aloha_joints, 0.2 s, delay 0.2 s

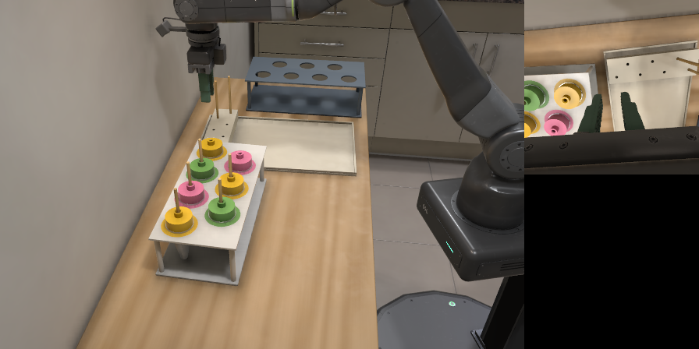R joints 18 49 45 0 86 -1, 656 -262 195, 0 1 -100, -29 -96 -1, 24. Torso joints 451. Base. Camera 695 778 737, -12 -79 -60, -99 16 -1
[0.316, 0.849, 0.786, 0.007, 1.505, -0.021, 0.22, 0.451, 0.000, 0.000, 0.000]

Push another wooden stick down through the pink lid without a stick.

[0.454, 0.932, 0.660, 0.003, 1.548, -0.159, 0.22, 0.451, 0.000, 0.000, 0.000]
